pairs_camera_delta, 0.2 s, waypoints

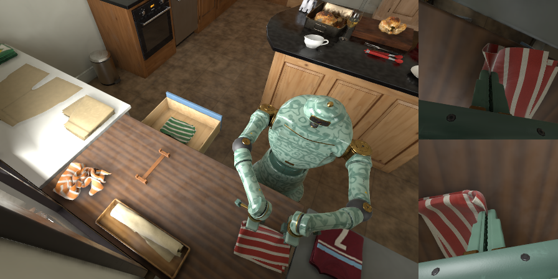R 193 387 1016, -2 58 81, 36 -75 55, 2. L 346 436 985, -1 58 81, -35 76 -55, 2. Base. Camera 1920, 2 -58 -81

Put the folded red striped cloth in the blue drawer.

R: position x=+0 y=+2 z=+3 rotation rx=+0.3 ry=-0.6 rz=-0.2 grip=+38 | L: position x=+0 y=+0 z=+0 grip=-2 | base forward=+0 left=+0 turn_left=+0.0
